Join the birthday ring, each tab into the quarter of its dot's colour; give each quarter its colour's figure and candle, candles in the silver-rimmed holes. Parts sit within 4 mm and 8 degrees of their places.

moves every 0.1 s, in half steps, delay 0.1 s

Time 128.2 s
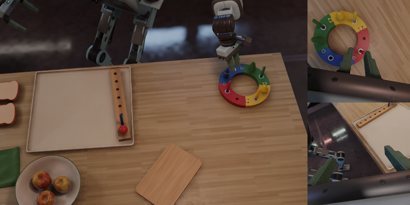C558 R358812545579556475471498404110e300830616 L575828490530590470431499427025e572787582

L394504458500524500500e497512440
L397504459500522500500
L396504457501522502500
L394506458501522502500
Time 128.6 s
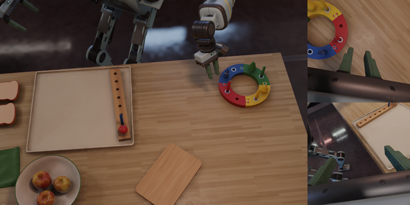C558 R358812545579556475471498404110e300830616 L552828480525590465420499440025e571789570

L394504458500524500500
L397504459500524500500
L397504459498522501500
L394504458498522501500
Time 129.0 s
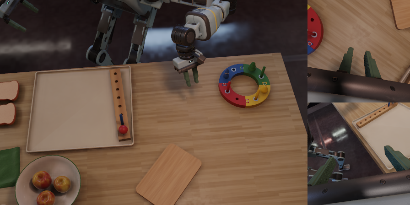C558 R358812545579556475471498404110e300830616 L529829471518591462411499455025e567794553

L395504460500522500500
L395504460500522500500
L395504460500524500500
L394504458500524500500e438526425
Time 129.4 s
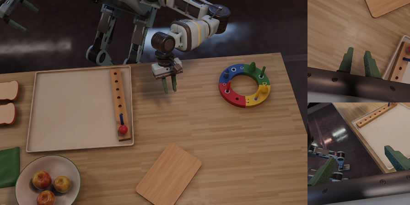C558 R358812545579556475471498404110e300830616 L506830463512590459405499470025e558801535

L395504460500522500500e433518429
L395504460500522500500
L395504460500522500500
L395504460498522501500
